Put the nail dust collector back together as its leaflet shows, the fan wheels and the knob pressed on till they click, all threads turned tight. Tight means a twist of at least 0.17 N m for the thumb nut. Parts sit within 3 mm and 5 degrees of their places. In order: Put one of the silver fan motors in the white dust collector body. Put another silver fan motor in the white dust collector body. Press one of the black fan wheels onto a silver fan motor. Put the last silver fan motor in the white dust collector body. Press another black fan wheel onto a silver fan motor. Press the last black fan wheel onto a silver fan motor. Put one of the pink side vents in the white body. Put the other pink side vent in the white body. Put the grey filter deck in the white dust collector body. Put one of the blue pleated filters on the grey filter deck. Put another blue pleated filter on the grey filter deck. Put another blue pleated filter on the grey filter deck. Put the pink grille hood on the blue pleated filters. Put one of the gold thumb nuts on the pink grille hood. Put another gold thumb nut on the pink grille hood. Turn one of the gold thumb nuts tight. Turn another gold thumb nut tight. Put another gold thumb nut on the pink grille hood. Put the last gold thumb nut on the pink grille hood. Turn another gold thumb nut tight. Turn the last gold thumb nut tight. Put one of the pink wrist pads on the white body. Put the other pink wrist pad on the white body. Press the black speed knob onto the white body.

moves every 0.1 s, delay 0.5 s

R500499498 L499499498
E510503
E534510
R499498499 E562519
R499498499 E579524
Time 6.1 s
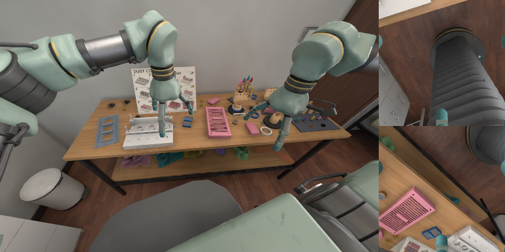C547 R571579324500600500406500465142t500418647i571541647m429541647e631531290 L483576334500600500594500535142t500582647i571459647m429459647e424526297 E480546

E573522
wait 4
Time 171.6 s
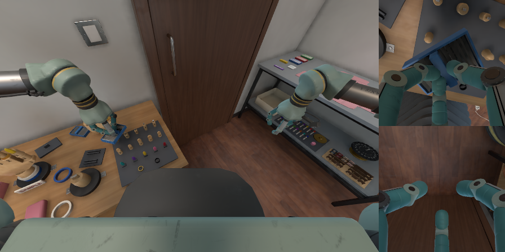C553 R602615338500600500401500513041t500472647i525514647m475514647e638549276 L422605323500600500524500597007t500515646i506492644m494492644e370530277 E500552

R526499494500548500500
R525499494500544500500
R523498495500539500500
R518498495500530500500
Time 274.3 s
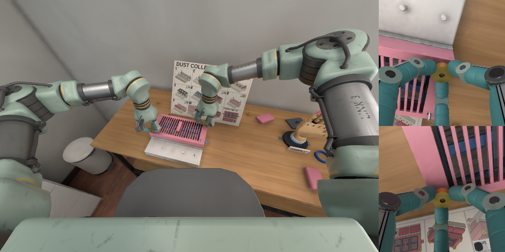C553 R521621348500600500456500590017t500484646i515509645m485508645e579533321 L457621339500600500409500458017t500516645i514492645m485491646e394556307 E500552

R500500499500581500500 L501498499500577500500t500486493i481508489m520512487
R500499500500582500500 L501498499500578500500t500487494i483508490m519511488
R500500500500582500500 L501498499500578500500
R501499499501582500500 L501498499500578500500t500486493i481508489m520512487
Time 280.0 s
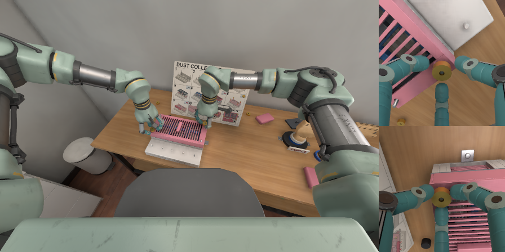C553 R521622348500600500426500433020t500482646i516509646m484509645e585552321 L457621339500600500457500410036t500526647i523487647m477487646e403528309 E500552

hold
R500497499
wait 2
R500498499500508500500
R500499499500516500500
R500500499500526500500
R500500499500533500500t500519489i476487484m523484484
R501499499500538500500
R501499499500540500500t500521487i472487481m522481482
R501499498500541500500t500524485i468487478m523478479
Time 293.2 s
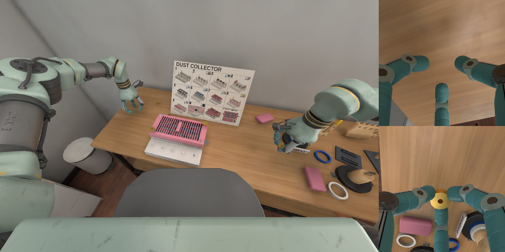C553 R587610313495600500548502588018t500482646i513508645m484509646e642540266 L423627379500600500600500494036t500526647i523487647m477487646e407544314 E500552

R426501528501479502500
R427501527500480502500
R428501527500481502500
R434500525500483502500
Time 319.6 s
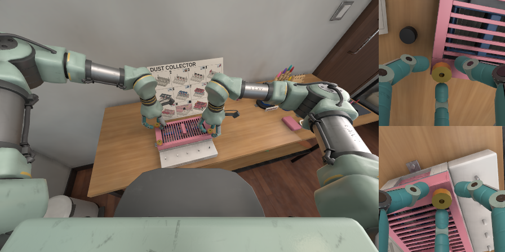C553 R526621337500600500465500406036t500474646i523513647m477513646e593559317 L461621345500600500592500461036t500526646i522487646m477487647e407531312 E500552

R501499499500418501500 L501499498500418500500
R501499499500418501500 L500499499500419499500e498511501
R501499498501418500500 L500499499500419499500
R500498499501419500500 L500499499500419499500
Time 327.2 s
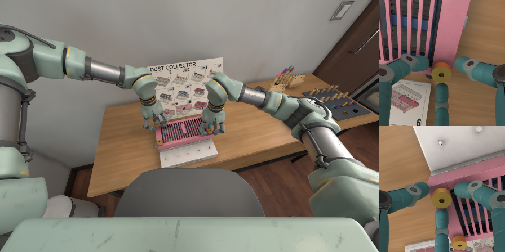C553 R526621337500600500415500553035t500474647i522513646m478513646e592573315 L461621345500600501443501418036t500526646i523487646m477487646e409526312 E500552

R500499499501424500500 L500498499500423499500
R500498499501420500500 L500498499500420499500
R500498499500419500500e502479503 L500499499500419499500
R500498498500419500500 L500499499500419499500
R500499498500419500500 L500499499500418499500e499506501
R500499499500419500500 L500499499500418499500
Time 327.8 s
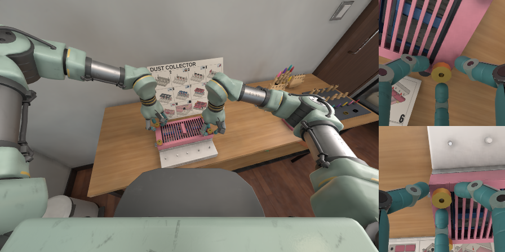C553 R526621337500600500401500513035t500474647i522513646m478513646e593568316 L461621345500600501482501402036t500526646i523487646m477487646e409528312 E500552

R500499499500418500500 L500498499500418500500
R501498499500418500500 L500498499500418500500
R500498499500418500500 L500498499500418500500
R500498499501419500500 L501499498500418500500
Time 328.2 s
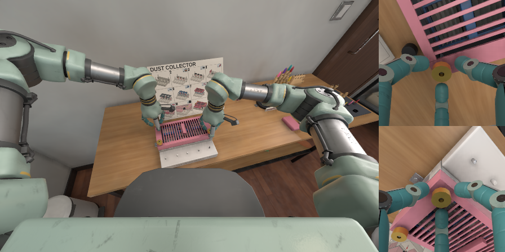C553 R526621337500600500423500436035t500474647i522513646m478513646e594562317 L461621345500600500560500420036t500526646i523487646m477487646e407530312 E500552

R500499499501419500500 L501499498500419499500
R500499499500419500500 L501499499500419500500
R500499499500418500500 L500499499500419500500
R500498499500418500500 L500499499500418500500
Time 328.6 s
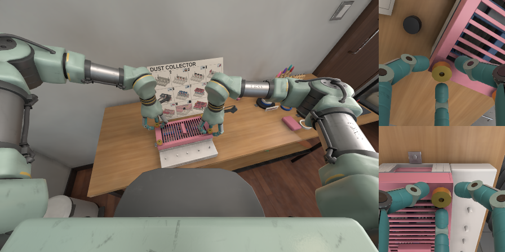C553 R526621337500600500495500400035t500474647i522513646m478513646e593554318 L461621345500600500600500491036t500526646i523487646m477487646e407531312 E500552

R501499498500418500500 L500499499501418500500
R501498499500419500500 L500499499501418500500
R501498499500419500500 L500499498500418499500e497510500
R500498499500419500500 L500498499500418499500
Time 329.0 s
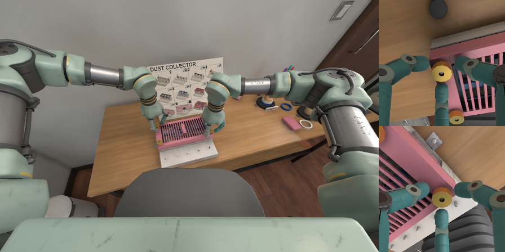C553 R526621337500600500571500429035t500474647i522513646m478513646e592548318 L462621345500600500574500568036t500526646i523487646m477487646e405535312 E500552

R500499499500418500500 L500499498500418499500
R500499499500418500500 L500499499500419500500
R500499499500418500500 L500499499500419500500
R500499499500419500500 L500499499500418500500
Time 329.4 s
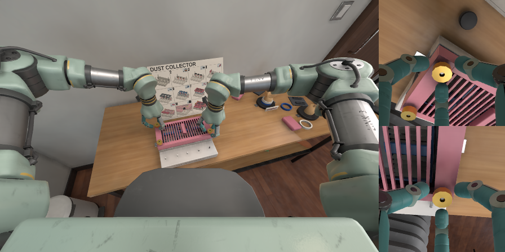C553 R526621337500600500600500505035t500474647i522513646m478513646e591543318 L462621345500600501499499600036t500526646i523487646m477487646e404538312 E500552

R501499499500419501500 L500498499500418500500
R501499498500419500500 L501499499500418499500
R501498499500421500500t500504500i497498500m503499500 L501498499500422499500t500497500i497502500m503502500
R500499498500438500500t500505500i492495500m508496500 L501499499500439500500t500492500i494503500m506504500
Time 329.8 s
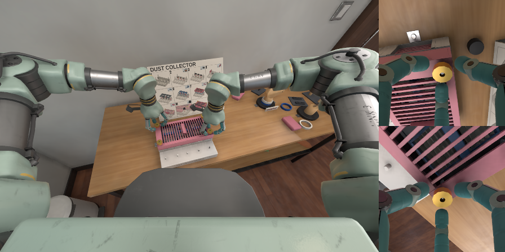C553 R526621337500600500564500577035t500474647i522513646m478513646e590538318 L461621345500600500426500567036t500526646i523487646m477487646e403541312 E500552

R500498499500458500500t500505500i496498500m505497500 L500498499500459500500t500495498i493504497m507504497
Rt500505500i496498500m504498500 L500499499500478500500t500499500i498501500m501501500
Rt500505500i497498500m499500500 Lt500497501i497501501m503501501
R500499499t500504498i493496497m507496497 Lt500498502i499500502m501501502
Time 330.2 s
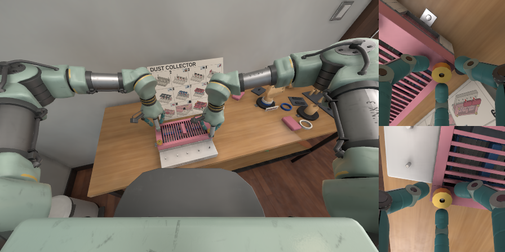C553 R526621337500600500486500599035t500474647i522513646m478513646e588534318 L461621345500600500401500490036t500526646i523487646m477487646e401546311 E500552

Rt500510494i485491491m516491491 Lt500496501i497502501m503502501
Rt500514492i480488487m520488488 Lt500495498i494504497m506504497
Rt500513493i481489488m519489489 Lt500489494i486508492m514508492
R501498499501504500500i482490490 L500499499500504500500t500488493i484509490m515509490
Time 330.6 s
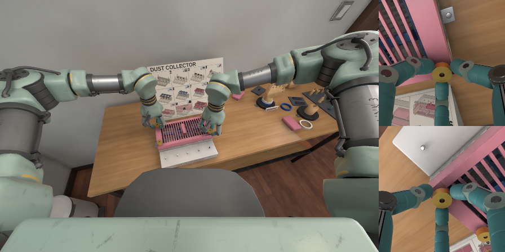C553 R526621336500600500444500583023t500481647i517510647m483510647e587532318 L462621345500600500415500448025t500521646i517490645m482490645e401549311 E500552

R501498499501523500500 L500498499501523500500t500489494i486508491m514508491
R501498499500546500500 L500498499501546500500t500486493i482510489m518510489
R501498498500565501500i481491489m517489490 L500497499501565501500t500485492i480511488m520511488e505484502
R500498498500575501500 L500497499500576501500t500484492i480511487m521512487
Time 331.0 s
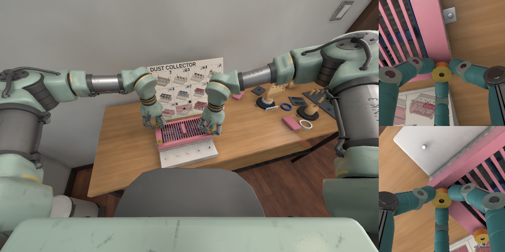C553 R526621337500600500443500582018t500483645i515508645m485509645e587532318 L462621345500600500416500446020t500518647i516491647m484491647e401549311 E500552

R501498498500579500500 L501497499500580501500t500483491i478512486m522513486
R500498498500581500500t500514493i478489487m520487488 L501497499500581501500t500482490i476513484m524514484
R501498498499582500500t500512494i481491489m517489490 L501497499500581500500t500481489i475514482m525515482
R501498498500582500500t500514493i479489487m520487488 L501497499500582500500t500480489m526515482
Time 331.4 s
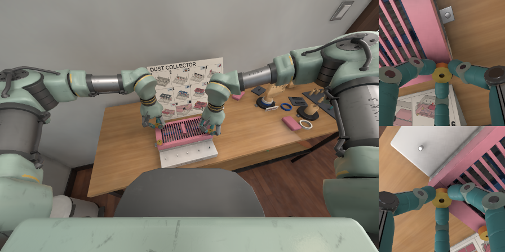C553 R526621337500600500464500593018t500483645i515508646m485509645e588534318 L462622345500600501405501468018t500517646i515492645m485491645e401547311 E500552

R501498498500582500500t500516491i476488484m522485485 L501497499500582500500
R500498498500582500500t500518490i474486482m524484483 L501497499501582501500
R500498498500582500500 L501497498501582501500e507486502
R500498498500582501500 L501497498501582501500
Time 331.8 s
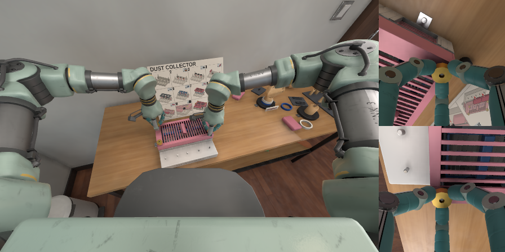C553 R526621336500600500542500591018t500483645i515508646m485509645e590537318 L461621345500600500411500546018t500517645i514492645m485492645e402542311 E500552

R500498498500582501500 L501497498500582501500
R500498498500582500500 L501497498500582501500
R500498498500581500500 L501497498500582501500
R500498498500581500500 L501497498500581500500
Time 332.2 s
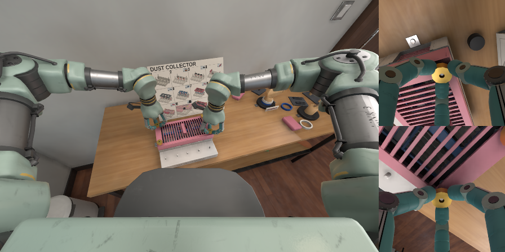C553 R526621336500600500595500530017t500483645i515508645m485509645e591542318 L461621345500600500474500597017t500517645i514492645m485492645e404538311 E500552

R500498498500581500500i473488482m524484482 L500497498500581500500
R500498498500582500500 L500497498500581500500
R499497498500582500500 L500497498500582501500i474512483
R499497498500582500500 L500497498500582501500
